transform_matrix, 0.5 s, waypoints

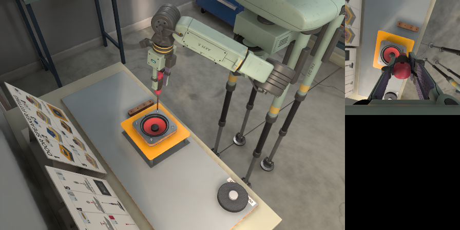R 643 -46 249, 7 -10 -99, -96 -27 -4, 28. Base. Camera 1056 568 921, -40 -52 -75, -79 61 0
matrix: 0.266 -0.962 0.069 0.643 -0.957 -0.272 -0.103 -0.046 0.117 -0.039 -0.992 0.249; gripper: 0.028
base: 0.000 0.000 0.000

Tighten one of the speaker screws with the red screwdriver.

matrix: 0.992 -0.089 0.089 0.643 -0.085 -0.995 -0.041 -0.046 0.092 0.033 -0.995 0.249; gripper: 0.019
